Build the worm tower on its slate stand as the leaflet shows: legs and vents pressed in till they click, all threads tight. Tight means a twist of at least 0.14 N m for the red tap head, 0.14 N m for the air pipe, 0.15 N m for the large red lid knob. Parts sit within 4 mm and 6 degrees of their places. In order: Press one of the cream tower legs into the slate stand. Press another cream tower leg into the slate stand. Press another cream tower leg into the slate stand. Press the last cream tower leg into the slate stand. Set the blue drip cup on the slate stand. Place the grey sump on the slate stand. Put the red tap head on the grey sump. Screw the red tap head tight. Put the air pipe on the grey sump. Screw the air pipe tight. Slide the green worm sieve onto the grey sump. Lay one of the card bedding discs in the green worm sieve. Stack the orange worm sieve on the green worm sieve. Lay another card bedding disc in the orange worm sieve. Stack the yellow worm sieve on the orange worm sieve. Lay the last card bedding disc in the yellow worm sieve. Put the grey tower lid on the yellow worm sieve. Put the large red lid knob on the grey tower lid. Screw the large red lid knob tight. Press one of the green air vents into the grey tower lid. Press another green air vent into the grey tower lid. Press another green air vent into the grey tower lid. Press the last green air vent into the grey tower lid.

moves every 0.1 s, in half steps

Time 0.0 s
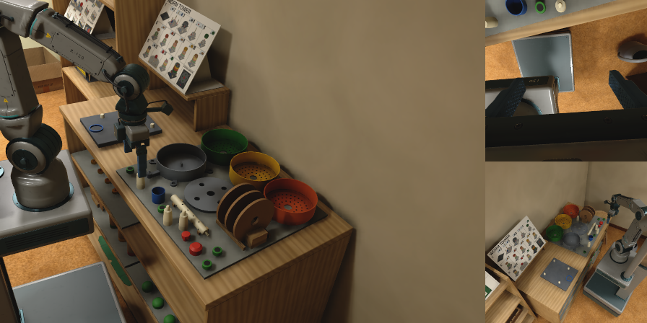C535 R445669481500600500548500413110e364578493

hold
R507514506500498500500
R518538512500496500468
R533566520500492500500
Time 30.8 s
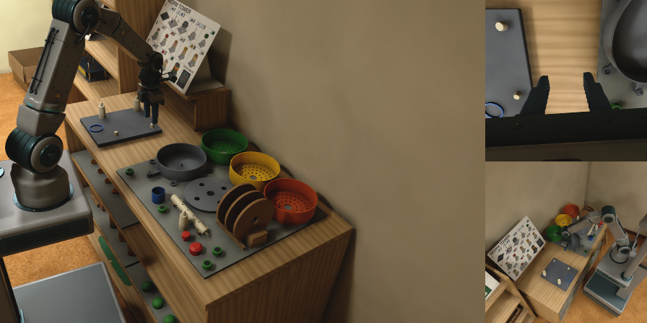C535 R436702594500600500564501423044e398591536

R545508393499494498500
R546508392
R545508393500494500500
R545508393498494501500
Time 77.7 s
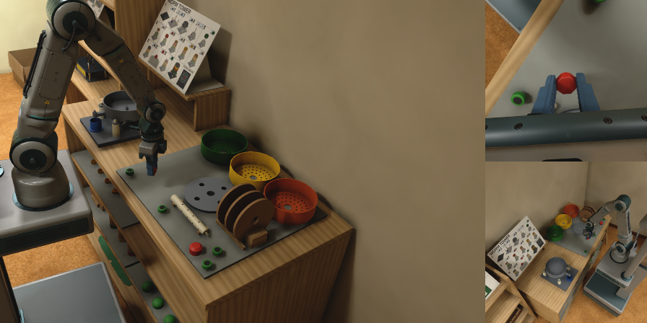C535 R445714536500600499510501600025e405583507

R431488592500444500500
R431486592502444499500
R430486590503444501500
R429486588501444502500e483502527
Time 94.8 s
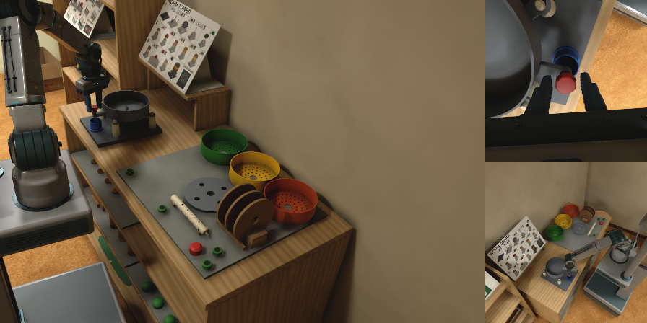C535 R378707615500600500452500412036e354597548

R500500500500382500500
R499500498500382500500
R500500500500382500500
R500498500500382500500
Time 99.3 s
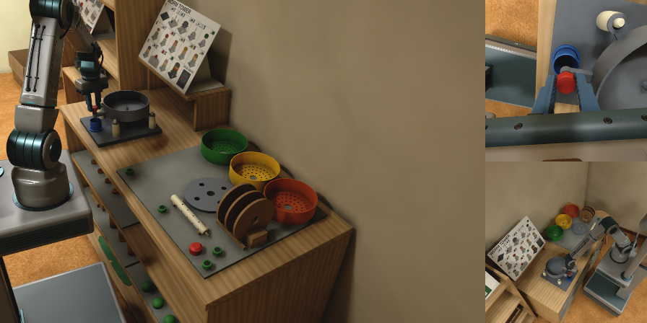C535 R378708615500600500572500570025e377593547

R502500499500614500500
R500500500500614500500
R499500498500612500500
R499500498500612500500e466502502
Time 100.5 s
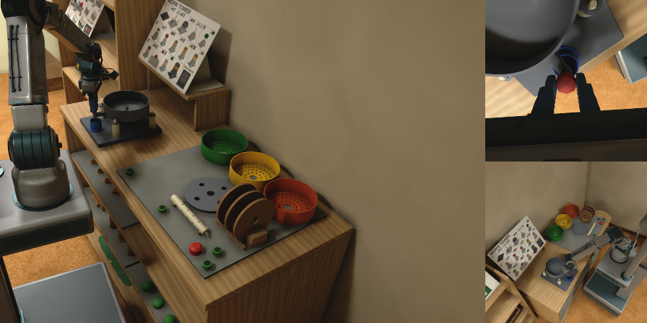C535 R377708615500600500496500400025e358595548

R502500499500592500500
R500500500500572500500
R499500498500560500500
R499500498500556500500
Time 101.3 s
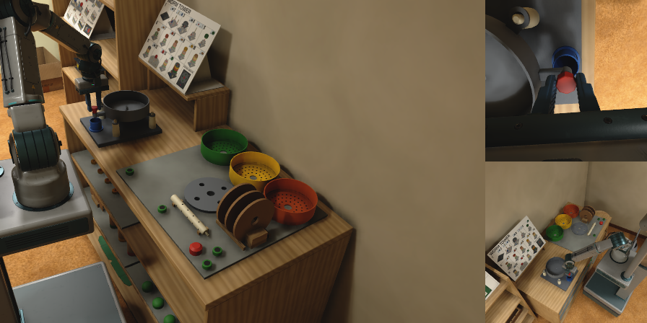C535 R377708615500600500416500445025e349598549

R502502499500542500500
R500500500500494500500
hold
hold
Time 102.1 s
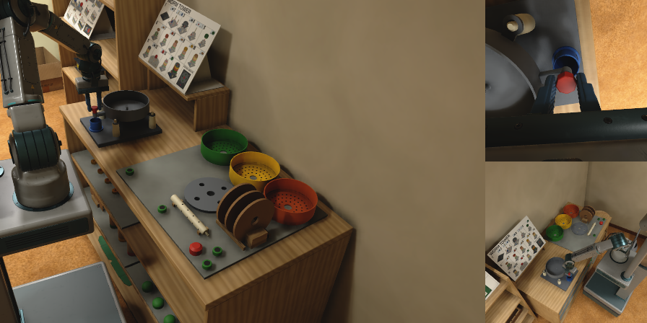C535 R378708615500600500413500451026e349599549

hold
hold
R500496500
R500474500
R505450496500496500500
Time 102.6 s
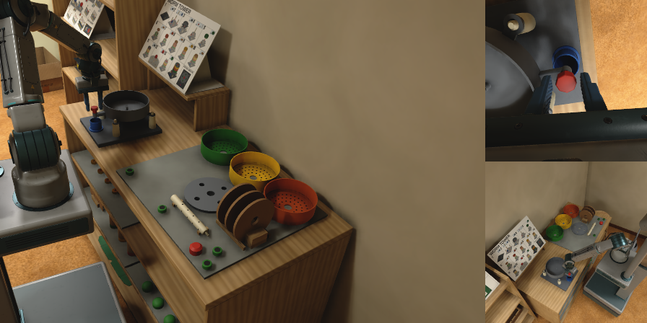C535 R377706616500600500413500451036e349598548

R526446471500478500500
R553462442500456500500
R571486423500442500500
R575504417500438500500
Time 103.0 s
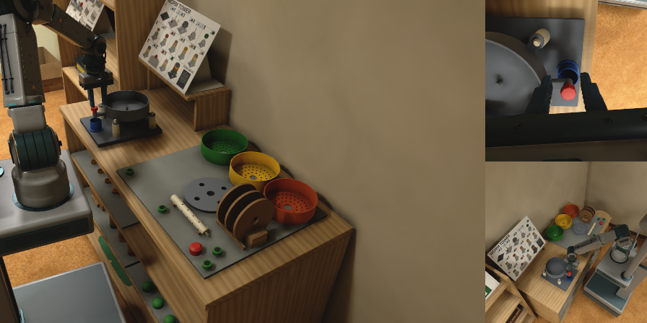C535 R386698606500600500428500430036e357590539

R575514417500436500500
R577514416500434500500
R578514415499434498500
R578514415499434498500
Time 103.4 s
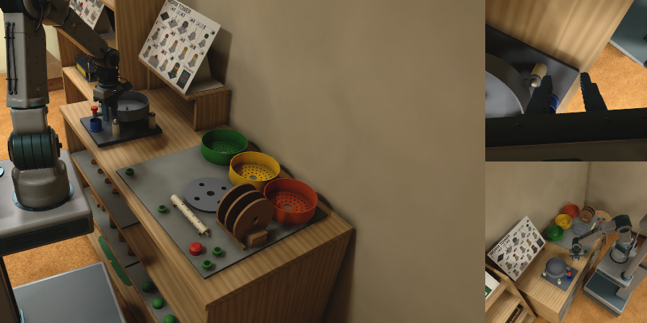C535 R402701589500600500466500406036e369584531

R577516416499434498500
R577514416500434500500
R577514416500434500500
R577514416499436498500
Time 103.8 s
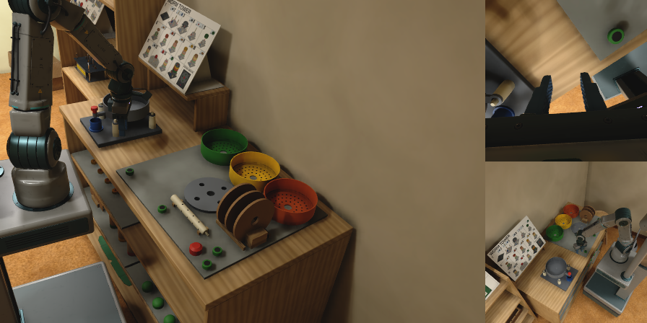C535 R417704572499600501512501401036e378582524

R577516416499436498500
R577516418499434498500e534500492
R577514416497434499500
R577514416497434499500
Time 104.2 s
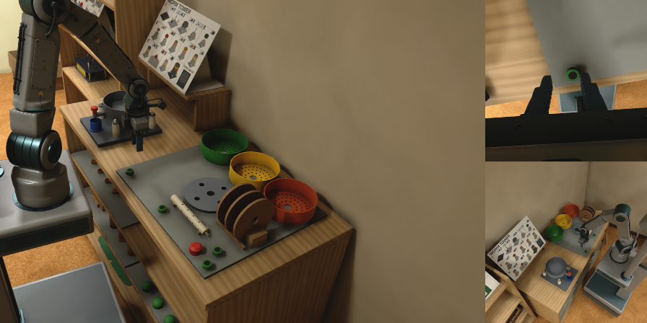C535 R432707555500600500554500416036e386581521

R578516415500434500500
R578516415500434500500
R577514416499434498500
R577514416499434498500
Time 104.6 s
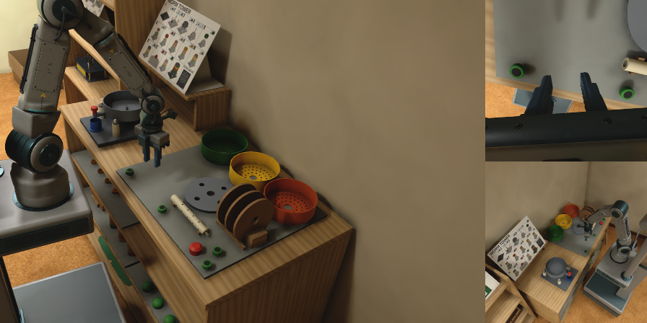C535 R448710537500600500586500449036e396583519

R577514416499434498500
R578516415499434498500
R577514416499434498500
R577514416500434500500
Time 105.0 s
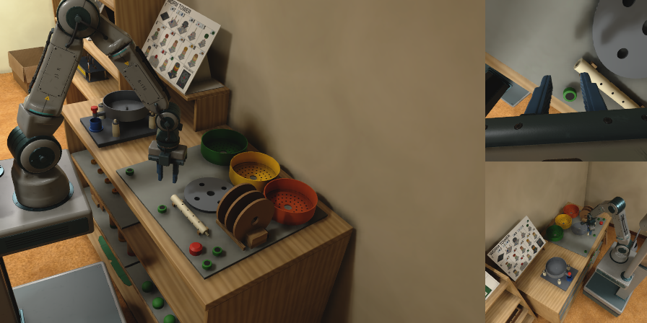C535 R463713520500600500600500492036e409586515

R577514416500434500500e565524474
R577516416499434498500
R577514418499434498500
R576514419499436498500
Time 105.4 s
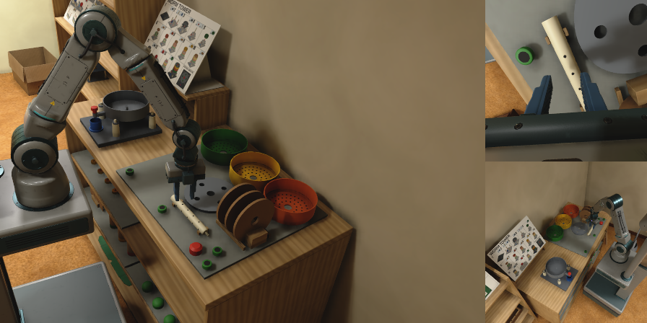C535 R478716503500600500593500538036e422591509

R562520431499448498500
R543526453500464500500
R520520476500480500500
R508508492
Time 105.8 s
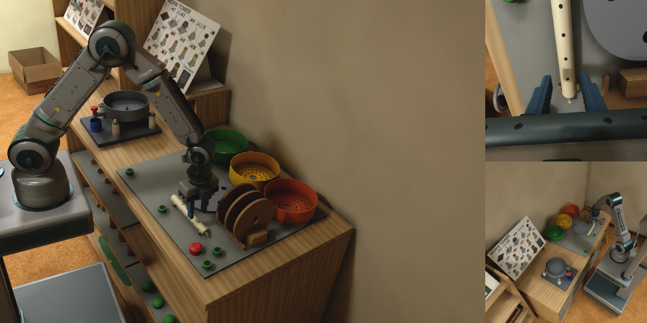C535 R488721493499600500579501562036e431596502

hold
hold
hold
R500522500
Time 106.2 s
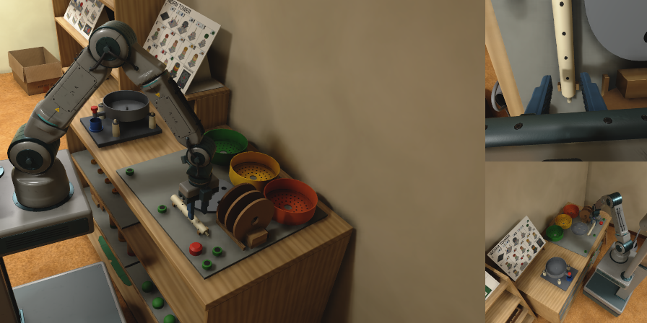C535 R488721493500600500578500562036e431596502

R503542501
R503552501
R502542499499502498500
R497524499
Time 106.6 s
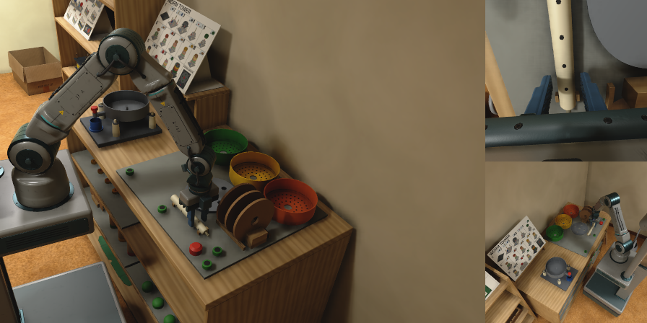C535 R488729493500600500578500562036e436600501

R498510501
hold
R500500500500500500474
hold
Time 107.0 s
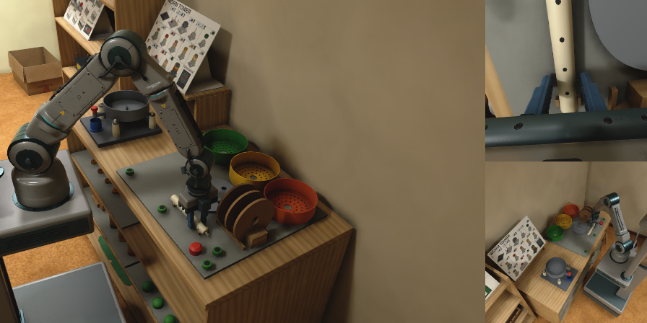C535 R488731493500600500579500562035e437601502

hold
hold
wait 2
R498470505500498500500
R493442514497494497500
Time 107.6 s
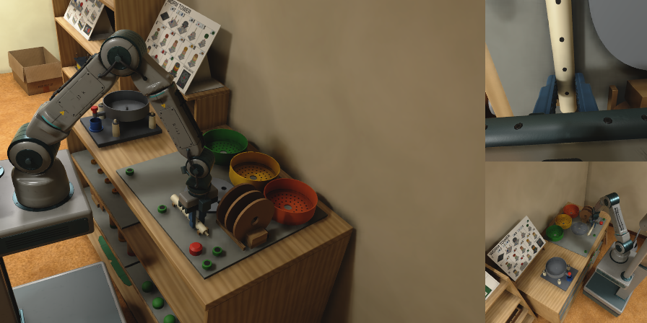C535 R488729493500600500578500562022e436600502

R481430541490486491500
R469440568483476486500
R464450586481470482500e415460570
R461454589480470480500
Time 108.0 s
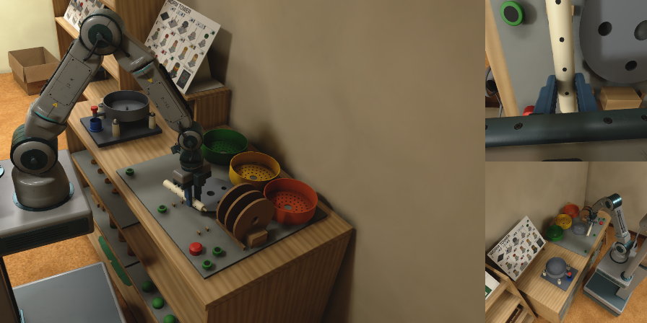C535 R483717505510599491569500573022e421591511

R461458589482470479500
R460458588484470479500
R459460586486470478500
R458458588486470478500
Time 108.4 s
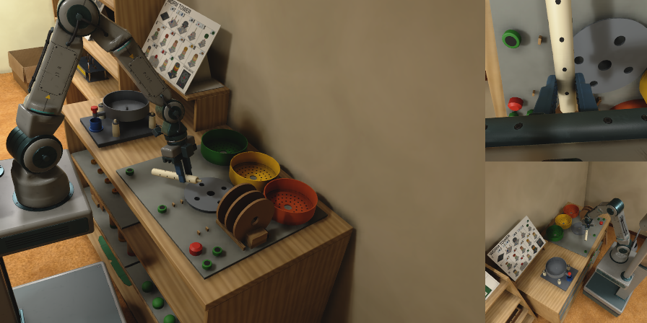C535 R475708522528595483552500585022e403585521

R456458589487468475500
R456458589489468474500
R456458589491470474500e419492514
R456458589491470475500e424494507
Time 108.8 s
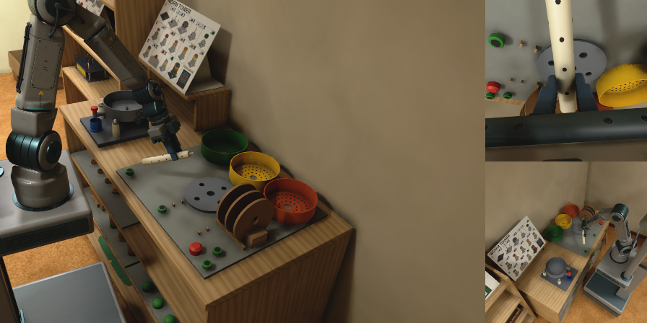C535 R467699540547587484532500595022e386583525

R454456590493470475500
R453456586495470474500
R451456587496470471500
R451456587497468473500
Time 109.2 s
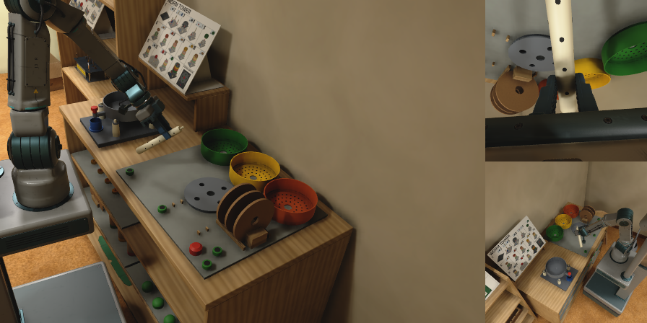C535 R457690558565576492512500599022e374581523

R449456588499468472500
R450456585501470473500
R447456587503470472500e466500497
R447454587503470472500e465502500
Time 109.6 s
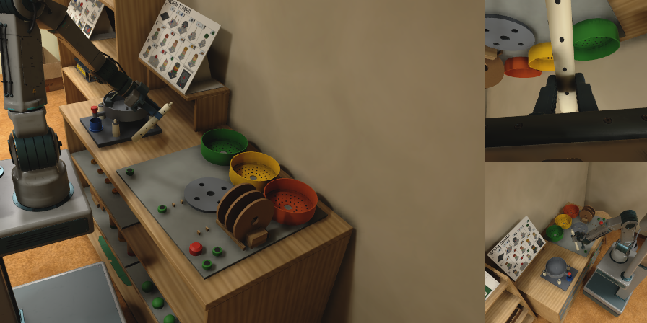C535 R449682573577564505493500600022e368581521

R444454586505468472500
R443454584508468473500
R442456582508470474500
R440456583508470474500
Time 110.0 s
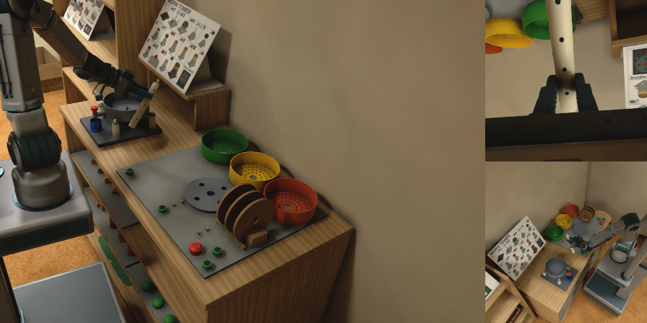C535 R436672593585545528469500595022e362582521

R439458584510470474500
R436458583513468475500e463512516
R433464582514468476500
R433468580514470476500
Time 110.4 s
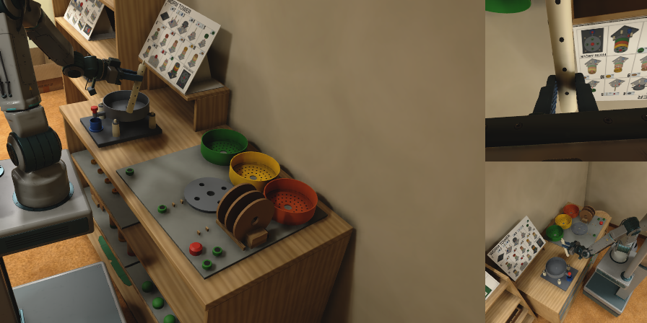C535 R423664610583527549449500586022e355584524

R434478577516470478500
R431488576518468477500
R431512572517470479500e441546559
R436536568516472482500
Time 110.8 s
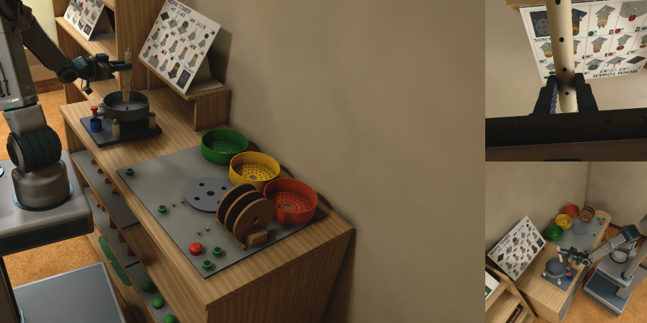C535 R409662625573508567432500574022e346590532

R455554546512480488500
R477558523507490495500
R493538505
hold
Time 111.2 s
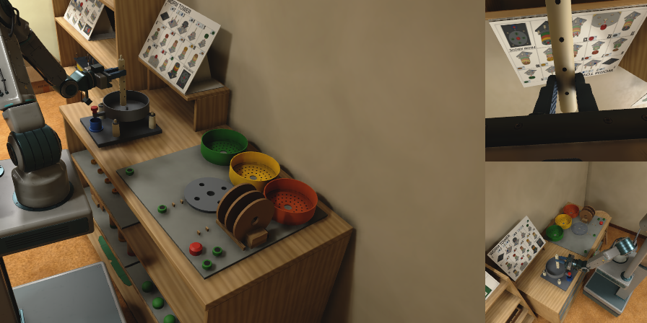C535 R403672632567500574426500567022e337600544

R502500499500500500500
hold
hold
R503500501
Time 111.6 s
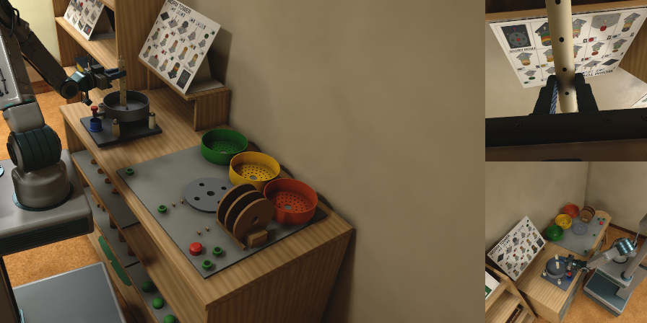C535 R403672632567500574426500567022e338600544

R504500505
R506502508
R506502508
R506504508501500497500
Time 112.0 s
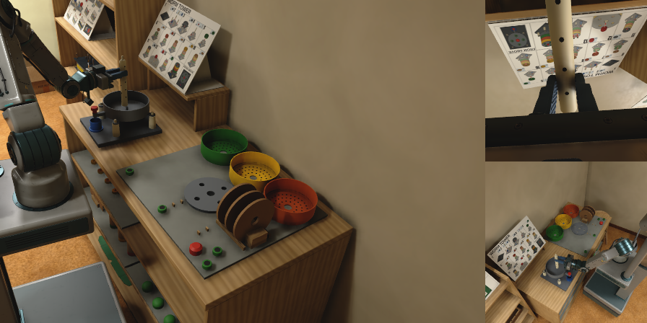C535 R404672633567500574426500567022e338601545

R506504508
R505506507
R504508505
R503510501
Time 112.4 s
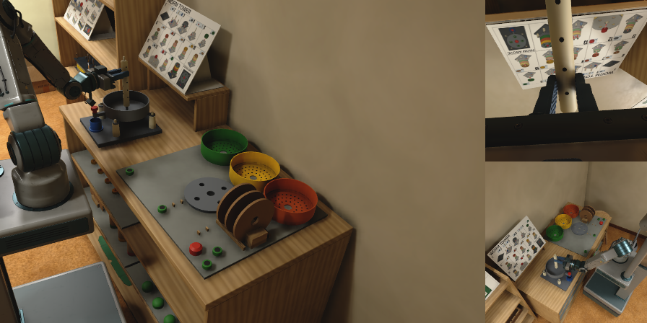C535 R405674635567499574426501567022e337603548

R501512502
R500510500
R500510500
R500500500
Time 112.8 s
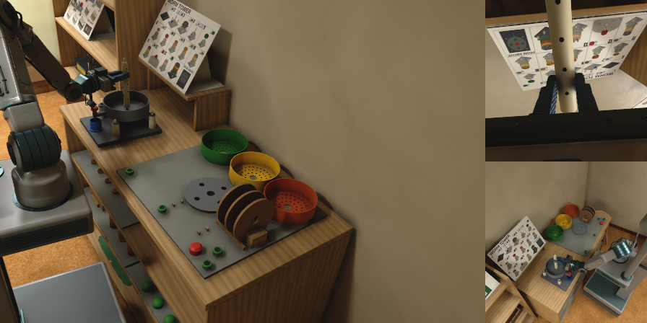C535 R405675635567499574426501567022e337604549

hold
hold
hold
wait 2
R497498499
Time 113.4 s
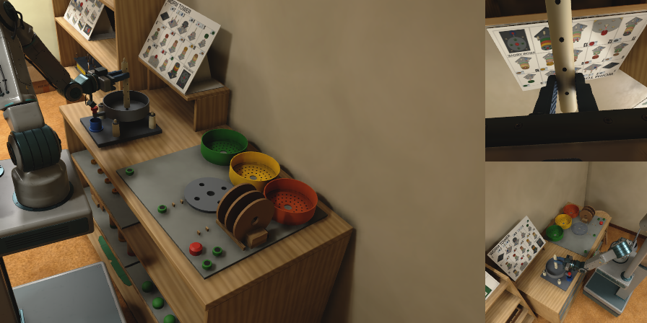C535 R405675635567499574426501567022e337604549

R497496499
hold
R500496500
hold
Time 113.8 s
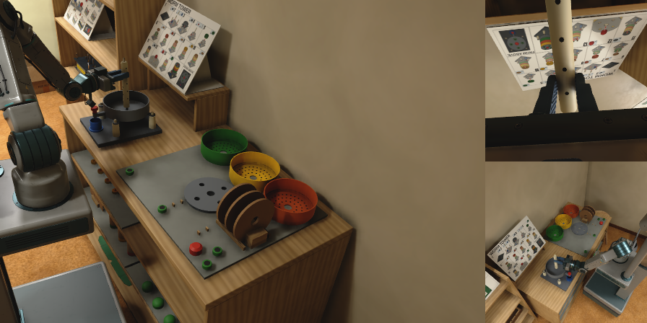C535 R405675635567499574426501567022e337603548

hold
hold
R500502500
R500506500
R502510499
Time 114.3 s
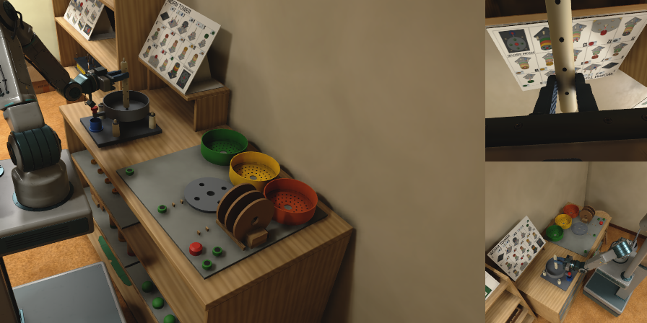C535 R405675635567499574426501567022e337604549

R502512499
R502512499
R500512500
R500512500
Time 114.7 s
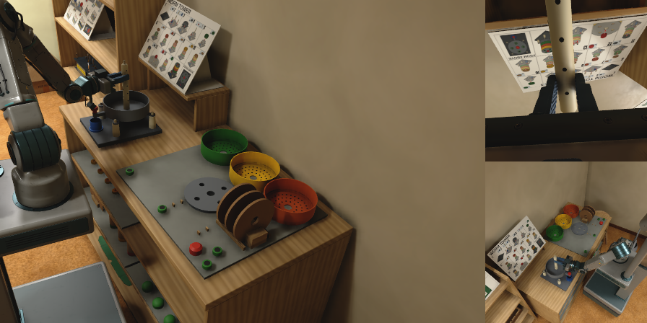C535 R405677635567499574426501567022e337605550

R500500500
hold
hold
hold
hold
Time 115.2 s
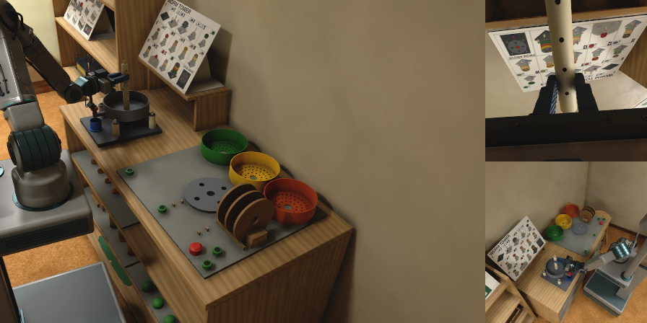C535 R405677635567499574426501567022e337605550

hold
R500500500498500501515
hold
R500498500493500505500
R500496500486500513500
